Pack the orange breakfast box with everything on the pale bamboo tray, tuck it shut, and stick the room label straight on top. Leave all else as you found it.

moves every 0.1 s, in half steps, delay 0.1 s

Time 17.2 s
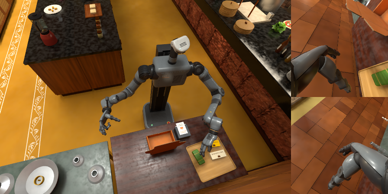C558 R449732337572486432431493428096t517487622i529606623m506607625r487540567e468798450 L620794313520583447582515556096t517513622i529394623m506393625r487460567e665772431

L512594514509526477500e510486501
L513574512506520483500e510488503
L511552509503512488500e506492501
R500500502 L505530507503508494500e502496500
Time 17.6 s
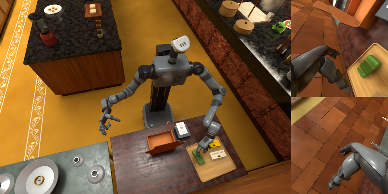C558 R449732337572486432431493428096t517487622i529606623m506607625r487540567e468798450 L622810316524582448590502543096t517513622i529394623m506393625r487460567e667770431

hold
hold
L500500500
L500500500
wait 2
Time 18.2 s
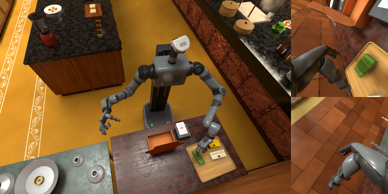C558 R449732338572486432431493428096t517487622i529606623m506607625r487540567e468798450 L623812316523582448591500541096t517513622i529394623m506393625r487460567e667769431

L502498502
hold
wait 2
R502522500 L498516500t500496501i500504501m500504500
R502550500 L496534498500500498500t500490502i499509501m500510500
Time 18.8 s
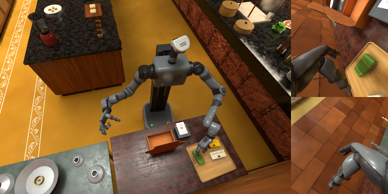C558 R449732338572486432431493428096t517487622i529606623m506607625r487540567e468798450 L623812316523582448591500541096t517513622i529394623m506393625r487460567e667769432

R502574500 L496542498t500489501m500512500
R504590499 L496540498i499505500m500505500
R504596500 L494540497500502500500t500495500i500505500m500505500
R502596500500502500500 L496538498t500495501
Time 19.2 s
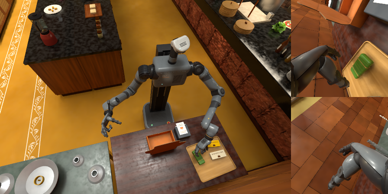C558 R449747337572486432431493428096t517487622i529606623m506607625r487540567e474801455 L622820316524582448591499541082t517502623i528403625m506404625r487460567e665772431

R502598500 L496538498t500499500i500502500m500502500
R504598500 L497542496i500501500m500501500
R504596500e513504522 L501550492498500500500
R502588500e506502519 L501556490
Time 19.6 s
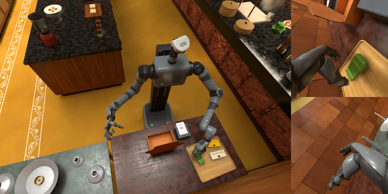C558 R450768338572486432430493429096t517487622i529606623m506607625r487540567e481804460 L621829315524582448591499540076t517499624i528407625m506406625r487460567e662775430

R500568500e498500514 L503556490
R502546500500500500500e492496513 L503550490
R502524500e491496509 L505546493
R500506502 L503538494
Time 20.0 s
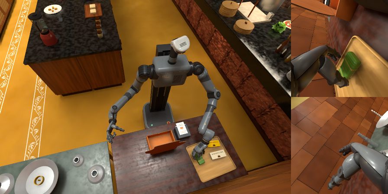C558 R451784337571485432430493429096t517487622i529606623m506607625r487540567e481803464 L622842313524582447591500540077t517500623i528407625m506406625r487460567e657779428

L502522496
hold
L500500500
R500500500
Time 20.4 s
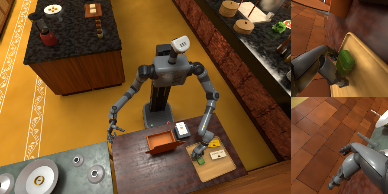C558 R450784338572486432430493429096t517487622i529606623m506607625r487540567e481803464 L622846312524582447591500540077t517500623i528407625m506406625r487460567e655779427

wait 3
L500500500
hold
hold
Lt500493500i499506500m500506500
Lt500488500i499511500m500511500
Lt500487500i499512500m500512500
Lt500488500i499512500m500512500
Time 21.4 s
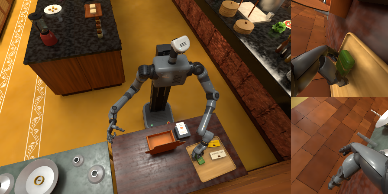C558 R450784338572486432430493429096t517487622i529606623m506607625r487540567e481803464 L622846312524582447591500540066t517494623i527413625m506412625r487460567e655779427

Lt500495500m500512500
L500500500t500497500i500501500m500501500
Lt501488499i500503499m500502498r500500497
Lt501479498i500506499m500504498
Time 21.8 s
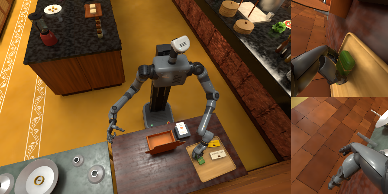C558 R450785338572486432430493429096t517487622i529606623m506607625r487540567e481803464 L622846312524582447591500540054t517491624i527420625m506421625r487460567e655779427

Lt501479497i499508499m500507498r500500497
Lt502479497i499511499m500511498r500500497
L498484500i499512499r500500497
L500456500r500500497
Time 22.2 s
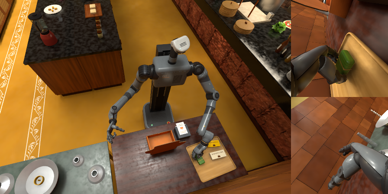C558 R450785338572486432430493429096t517487622i529606623m506607625r487540567e481803464 L622846312524582448591499540051t517487623i527419624m506419624r487460563e656779427

L495430509500502500500r500500497
L490416531
L481424556500502500500t501480497i499511499r500499497
L474450579500504500500
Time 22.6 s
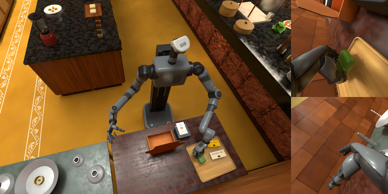C558 R450785337572486432430493429096t517487622i529606623m506607625r487540567e481803464 L621831316523582447592499539051t517487623i527420625m506420624r487460559e663776433

L466474595500506500500
L466484599500506500500r500499499
L464486600500506500500
L464486598500506500500
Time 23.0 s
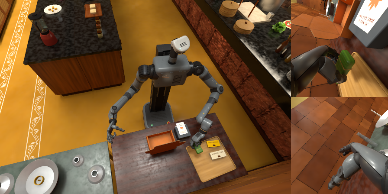C558 R450785338572486432430493429096t517487622i529606623m506607625r487540567e481803464 L615826333521582446593499536051t517487623i527420625m506420624r487459557e668777444

L458486596502506500500
L447486588502508500500
L429490568500508500500
L411494537500508500500
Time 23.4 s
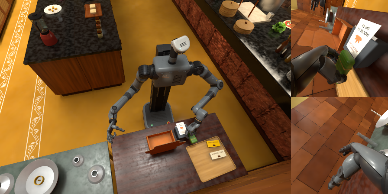C558 R451784338572486432430493429096t517487622i529606623m506607625r487540567e481803464 L605822354519582445595500532051t517487623i527420625m506420624r487458557e671778457

R498500500 L396496507502508500500
L395498485502506500500
L398500475500506500500
L397500471e425538440
